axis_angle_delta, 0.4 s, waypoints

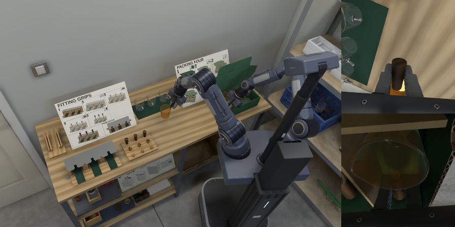R 414 114 904, -11 48 -87, -92 -39 -10, 20. L 400 474 972, 8 22 -97, -76 -62 -21, 19. Base. Camera -771 652 2323, 63 -9 -77, -8 -100 5

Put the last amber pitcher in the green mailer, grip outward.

right position: 0.0 0.0 0.0; rotation: -0.57 0.42 0.70 0.1; gripper: 3.5
left position: 0.0 0.0 0.0; rotation: 0.97 0.22 -0.08 0.1; gripper: 0.0
base: 0.0 0.0 0.0
